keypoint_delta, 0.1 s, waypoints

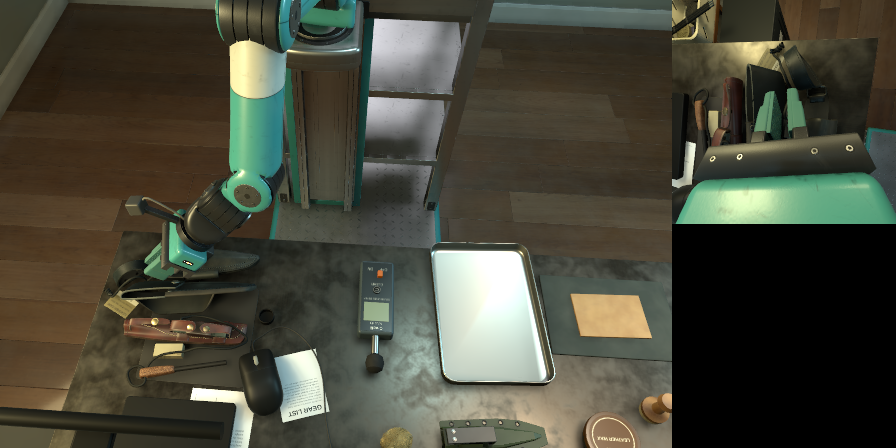R -297 800 455, -71 68 -20, -18 11 98, 12. Camera 855, 1 83 56, 100 -1 0

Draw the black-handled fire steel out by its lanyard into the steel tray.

R499502500501501501501501501
